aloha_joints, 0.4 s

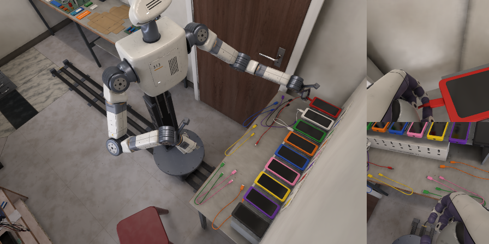R joints 15 27 -27 126 52 -96 55, 364 -64 1060, -51 44 -74, 86 21 -46, 11, tips 17 29 107, 17 66 108, 6 43 74, -10 40 66, -22 39 60. L joints 21 39 3 56 1 -65 104, 533 681 917, 42 4 -91, 32 -94 11, 0, tips 17 -42 106, 19 -50 107, 7 -45 63, -10 -43 56, -22 -42 51. Torso joints 880. Base. Camera 863 -348 2104, -49 25 -84, 59 80 -10
[0.367, 0.676, 0.056, 0.985, 0.023, -1.137, 1.815, 0.00, 0.017, -0.042, 0.106, 0.019, -0.050, 0.107, 0.007, -0.045, 0.063, -0.010, -0.043, 0.056, -0.022, -0.042, 0.051, 0.260, 0.477, -0.470, 2.207, 0.913, -1.682, 0.953, 0.11, 0.017, 0.029, 0.107, 0.017, 0.066, 0.108, 0.006, 0.043, 0.074, -0.010, 0.040, 0.066, -0.022, 0.039, 0.060, 0.880, 0.000, 0.000, 0.000]

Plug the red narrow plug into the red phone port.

[0.410, 0.657, 0.046, 0.949, -0.022, -1.166, 1.868, 0.00, 0.024, -0.069, 0.081, 0.027, -0.023, 0.080, 0.007, -0.045, 0.064, -0.010, -0.043, 0.056, -0.021, -0.041, 0.052, 0.262, 0.476, -0.470, 2.203, 0.914, -1.682, 0.951, 0.12, 0.017, 0.029, 0.107, 0.018, 0.066, 0.108, 0.006, 0.043, 0.075, -0.010, 0.040, 0.066, -0.021, 0.039, 0.060, 0.880, 0.000, 0.000, 0.000]
